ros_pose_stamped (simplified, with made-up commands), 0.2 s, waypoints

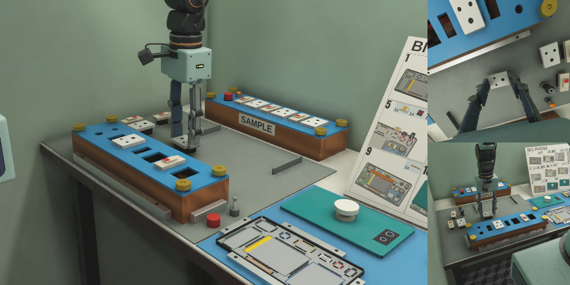R 512 82 842, -1 1 -100, 9 100 0, 51. Base. Camera -69 -619 1200, 64 67 -38, 73 -68 2
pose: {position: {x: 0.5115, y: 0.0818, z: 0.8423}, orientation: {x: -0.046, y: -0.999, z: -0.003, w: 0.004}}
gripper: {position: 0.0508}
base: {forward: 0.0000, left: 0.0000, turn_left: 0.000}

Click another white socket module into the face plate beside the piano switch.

pose: {position: {x: 0.5012, y: 0.0752, z: 0.8846}, orientation: {x: -0.102, y: -0.995, z: -0.003, w: 0.006}}
gripper: {position: 0.0439}
base: {forward: 0.0001, left: 0.0003, turn_left: 0.000}
